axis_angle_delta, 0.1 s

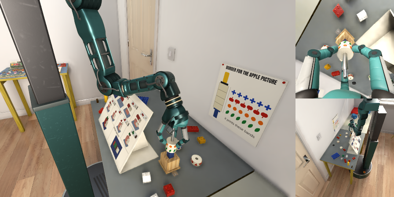R 219 -379 889, 0 0 -100, 0 100 0, 44, tips 0 -29 152, 27 15 152, -27 16 152. Base. Camera -137 -653 1304, 56 69 -47, 78 -62 2

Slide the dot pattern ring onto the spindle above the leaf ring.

position: 0.0 0.0 0.0; rotation: 0.00 0.00 1.00 1.7; gripper: 4.7; thumb: 0.0 -0.2 0.0; index: 0.1 0.1 0.0; middle: -0.1 0.1 0.0
base: 0.0 0.0 0.0
